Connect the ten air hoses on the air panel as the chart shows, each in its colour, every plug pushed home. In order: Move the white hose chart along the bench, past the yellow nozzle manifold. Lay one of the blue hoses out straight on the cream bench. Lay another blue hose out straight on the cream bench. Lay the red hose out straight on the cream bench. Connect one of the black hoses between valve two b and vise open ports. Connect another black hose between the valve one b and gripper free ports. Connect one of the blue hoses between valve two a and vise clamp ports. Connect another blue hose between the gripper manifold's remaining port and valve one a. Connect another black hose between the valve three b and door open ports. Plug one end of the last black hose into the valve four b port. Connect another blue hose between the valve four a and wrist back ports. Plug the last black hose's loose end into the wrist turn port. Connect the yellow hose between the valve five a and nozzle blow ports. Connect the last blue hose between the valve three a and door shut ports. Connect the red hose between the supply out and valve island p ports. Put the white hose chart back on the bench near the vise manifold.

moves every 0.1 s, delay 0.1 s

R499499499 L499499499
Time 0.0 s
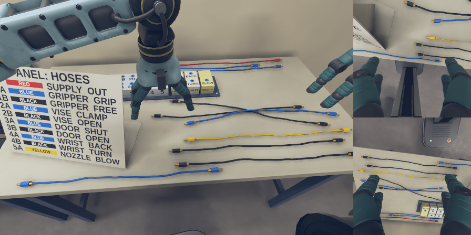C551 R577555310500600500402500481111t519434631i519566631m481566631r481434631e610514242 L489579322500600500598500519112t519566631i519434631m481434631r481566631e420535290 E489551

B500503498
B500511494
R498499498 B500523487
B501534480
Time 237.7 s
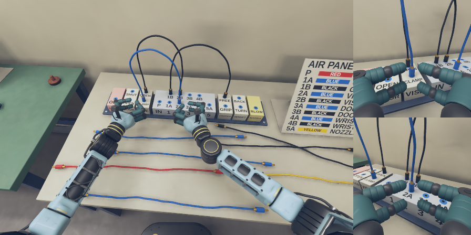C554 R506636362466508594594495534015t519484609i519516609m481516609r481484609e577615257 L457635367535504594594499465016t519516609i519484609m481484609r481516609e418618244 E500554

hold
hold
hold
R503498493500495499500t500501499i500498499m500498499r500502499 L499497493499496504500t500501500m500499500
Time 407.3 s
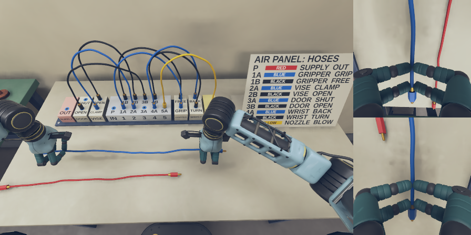C554 R524644316500600500505500600000t519493609i519509609m481510609r481491609e588600275 L396644316499600500505500400000t519508609i519492609m481491609r481510609e372570246 E500554

B503509498
R501499498 B502508498
B502507498
B502506499
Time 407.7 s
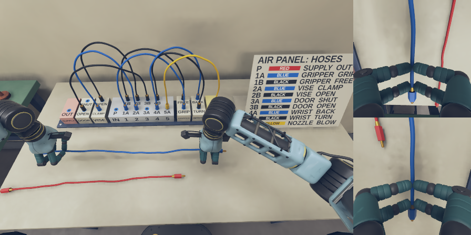C554 R524644316500600500505500600000t519493609i519509609m481510609r481491609e588600275 L396644316499600500505500400000t519508609i519492609m481491609r481510609e372570246 E500554

B502504499
B501503500
hold
hold
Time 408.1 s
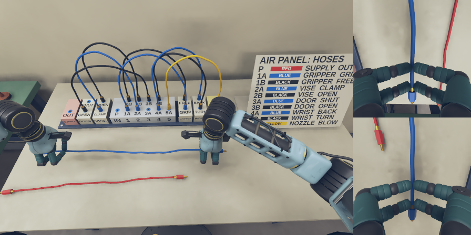C554 R524644316500600500505500600000t519493609i519509609m481510609r481491609e588600275 L396644316499600500505500400000t519508609i519492609m481491609r481510609e372570246 E500554

B501501499
B501503499
B502505498
B502506498
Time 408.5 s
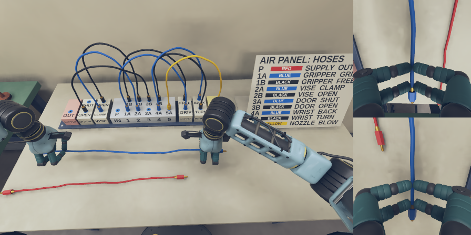C554 R524644316500600500505500600000t519493609i519509609m481510609r481491609e588600276 L396644316499600500505500400000t519508609i519492609m481491609r481510609e372570246 E500554

B503508498
B503509498
B503509498
B503510498
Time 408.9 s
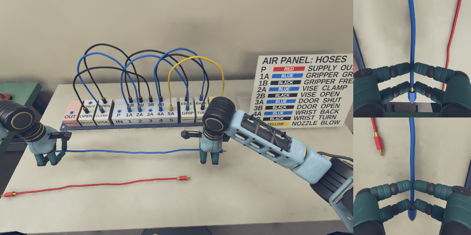C554 R524644316500600500505500600000t519493609i519509609m481510609r481491609e588600275 L396644316499600500505500400000t519508609i519492609m481491609r481510609e372570246 E500554

B503510498
B503510497
B504510497
B504510497
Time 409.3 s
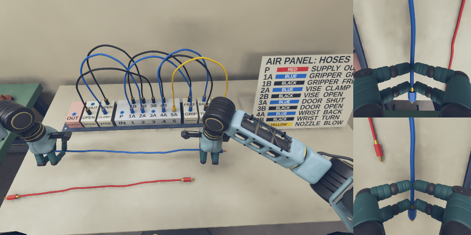C554 R524644316500600500505500600000t519493609i519509609m481510609r481491609e588600275 L396644316499600500505500400000t519508609i519492609m481491609r481510609e372570246 E500554

B503509498
B502508498
B502507498
B502506499
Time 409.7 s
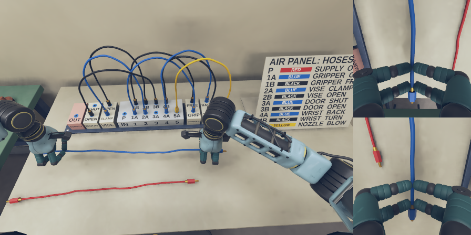C554 R524644316500600500505500600000t519493609i519509609m481510609r481491609e588600275 L396644316499600500505500400000t519508609i519492609m481491609r481510609e372570246 E500554

B502505499
hold
hold
B500501500
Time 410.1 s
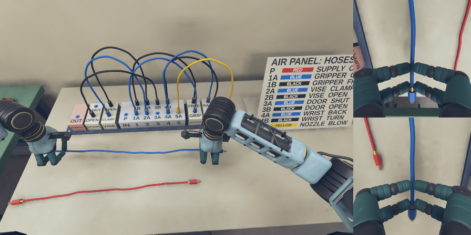C554 R524644316500600500505500600000t519493609i519509609m481510609r481491609e588600275 L396644316499600500505500400000t519508609i519492609m481491609r481510609e372570246 E500554

B501502500
B501503499
B502505499
B502507498
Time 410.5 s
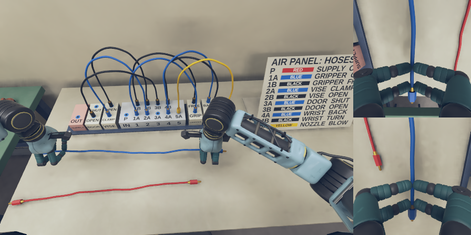C554 R524644316500600500505500600000t519493609i519509609m481510609r481491609e588600276 L396644316499600500505500400000t519508609i519492609m481491609r481510609e372570246 E500554

B503508498
B503508498
B503509498
B503510497
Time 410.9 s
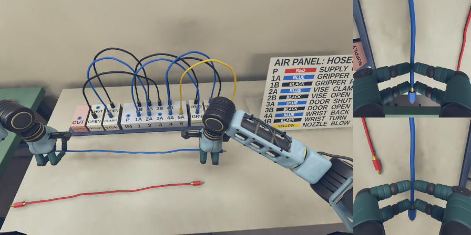C554 R524644316500600500505500600000t519493609i519509609m481510609r481491609e588600275 L396644316499600500505500400000t519508609i519492609m481491609r481510609e372570246 E500554

B503510497
B504510498
B504510498
B503510497
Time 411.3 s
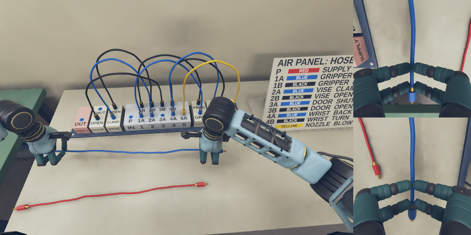C554 R524644316500600500505500600000t519493609i519509609m481510609r481491609e588600275 L396644316499600500505500400000t519508609i519492609m481491609r481510609e372570246 E500554

B503509497
B503508498
B502507499
B501506499
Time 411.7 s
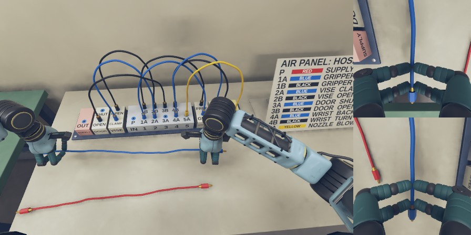C554 R524644316500600500505500600000t519493609i519509609m481510609r481491609e588600275 L396644316499600500505500400000t519508609i519492609m481491609r481510609e372570246 E500554

B501504499
B501503499
hold
hold
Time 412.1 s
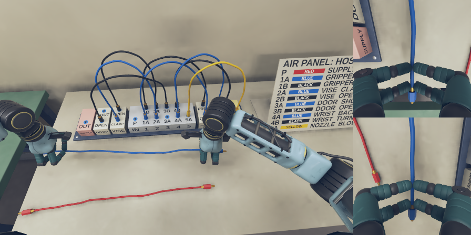C554 R524644316500600500505500600000t519493609i519509609m481510609r481491609e588600275 L396644316499600500505500400000t519508609i519492609m481491609r481510609e372570246 E500554

B501502500
B502504499
B502505498
B502506498
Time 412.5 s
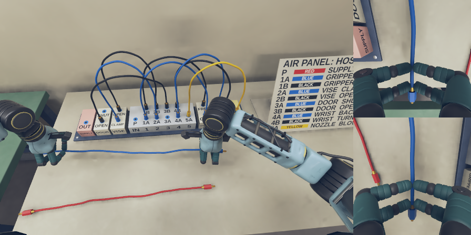C554 R524644316500600500505500600000t519493609i519509609m481510609r481491609e587600276 L396644316499600500505500400000t519508609i519492609m481491609r481510609e371570246 E500554

B502507498
B503509498
B503509498
B504510498
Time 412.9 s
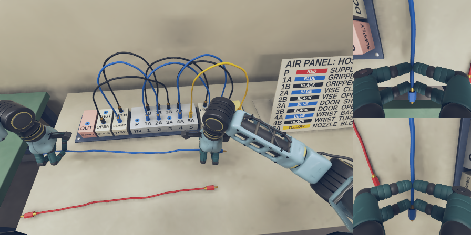C554 R524644316500600500505500600000t519493609i519509609m481510609r481491609e588600275 L396644316499600500505500400000t519508609i519492609m481491609r481510609e372570246 E500554

B504510498
B504511497
B503510497
B503509498
